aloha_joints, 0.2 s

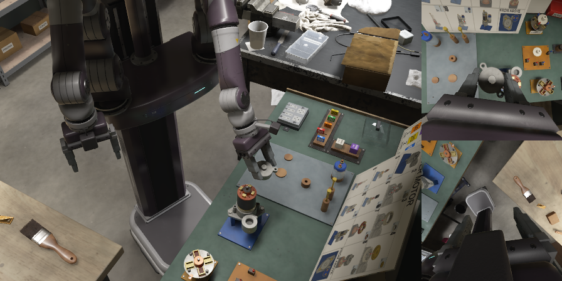R joints 33 -2 5 128 0 49 -17, 284 -332 354, 0 0 -100, -26 -97 0, 94. L joints -27 -8 82 64 -46 25 -102, 476 54 206, 48 10 -87, 19 -98 0, 54. Torso joints 849. Base. Camera 1002 -486 1119, -56 39 -73, 60 80 -4
[-0.467, -0.133, 1.432, 1.120, -0.804, 0.431, -1.789, 0.57, 0.568, -0.028, 0.079, 2.238, -0.005, 0.853, -0.300, 1.00, 0.849, 0.000, 0.000, 0.000]

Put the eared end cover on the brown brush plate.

[-0.620, -0.077, 1.427, 0.992, -0.886, 0.594, -1.548, 0.51, 0.569, -0.031, 0.075, 2.234, -0.004, 0.864, -0.302, 1.00, 0.846, 0.000, 0.000, 0.000]
